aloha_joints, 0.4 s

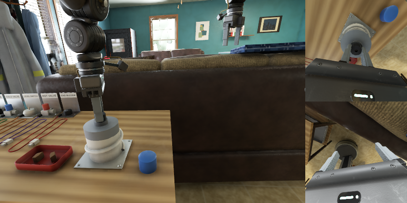R joints 139 39 -131 109 -72 32 152, 487 -334 316, 0 0 -100, 0 -100 0, 110. L joints 112 44 -127 102 -66 11 -150, 519 369 135, 0 0 -100, -91 43 0, 29. Torso joints 688. Camera 105 500 311, 74 -59 -33, -64 -77 -5
[1.961, 0.765, -2.224, 1.773, -1.155, 0.199, -2.623, 0.26, 2.421, 0.676, -2.281, 1.897, -1.264, 0.561, 2.645, 1.00, 0.688]

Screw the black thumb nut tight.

[1.974, 0.765, -2.247, 1.783, -1.130, 0.197, -2.941, 0.40, 2.421, 0.676, -2.280, 1.898, -1.264, 0.561, 2.646, 1.00, 0.688]
